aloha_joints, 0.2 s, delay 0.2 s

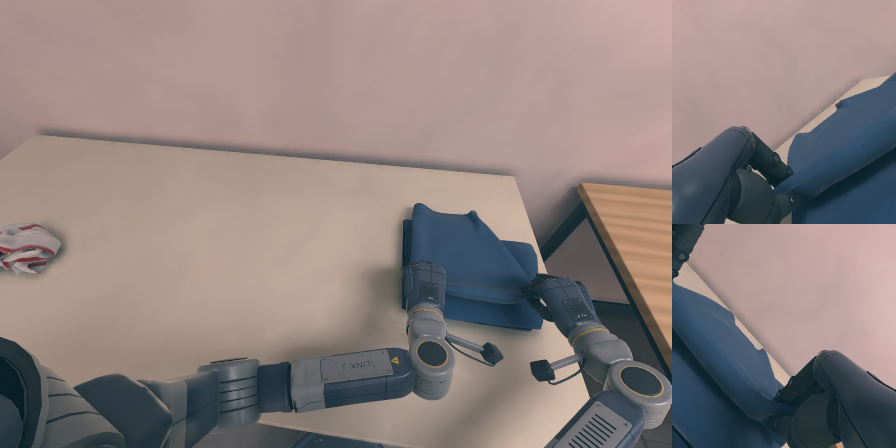R joints 89 -5 -41 99 63 -61 -83, 471 -352 870, 59 -1 -81, 78 25 57, 3, tips 16 34 125, 21 53 126, 2 52 126, -12 47 122, -27 49 109. L joints -22 24 -55 77 -52 -74 82, 472 -132 871, 58 0 -81, -81 6 -58, 4, tips 16 -33 125, 22 -51 126, 4 -52 127, -13 -48 122, -27 -49 110. Torso joints 606. Base. Head 8 50. Camera 109 9 1463, 64 9 -77, 14 -99 0
[-0.388, 0.420, -0.965, 1.349, -0.910, -1.299, 1.426, 0.04, 0.016, -0.033, 0.125, 0.022, -0.051, 0.126, 0.004, -0.052, 0.127, -0.013, -0.048, 0.122, -0.027, -0.049, 0.110, 1.551, -0.087, -0.710, 1.729, 1.103, -1.066, -1.442, 0.03, 0.016, 0.034, 0.125, 0.021, 0.053, 0.126, 0.002, 0.052, 0.126, -0.012, 0.047, 0.122, -0.027, 0.049, 0.109, 0.606, 0.000, 0.000, 0.000, 0.138, 0.871]

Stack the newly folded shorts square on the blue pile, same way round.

[-0.404, 0.371, -0.986, 1.353, -0.961, -1.327, 1.467, 0.00, 0.021, -0.075, 0.102, 0.017, -0.025, 0.113, 0.005, -0.037, 0.119, -0.013, -0.047, 0.122, -0.028, -0.049, 0.109, 1.580, -0.158, -0.633, 1.737, 1.120, -1.146, -1.546, 0.00, 0.021, 0.077, 0.101, 0.018, 0.025, 0.112, 0.005, 0.038, 0.119, -0.012, 0.048, 0.122, -0.027, 0.050, 0.109, 0.606, 0.000, 0.000, 0.000, 0.137, 0.871]
